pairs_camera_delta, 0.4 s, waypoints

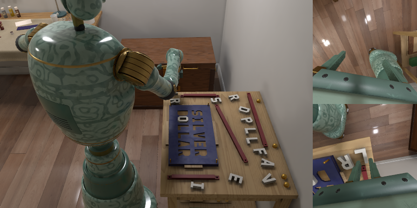R 104 -93 1633, 4 76 65, 2 -65 76, 24. L -411 -176 1735, 5 76 65, 84 32 -43, 110. Base. Camera 1055, -5 -76 -65

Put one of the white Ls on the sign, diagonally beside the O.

R: position x=+1 y=+25 z=+24 rotation rx=+0.4 ry=+0.6 rz=+0.5 | L: position x=+0 y=+0 z=+0 | base forward=+0 left=+0 turn_left=+0.0
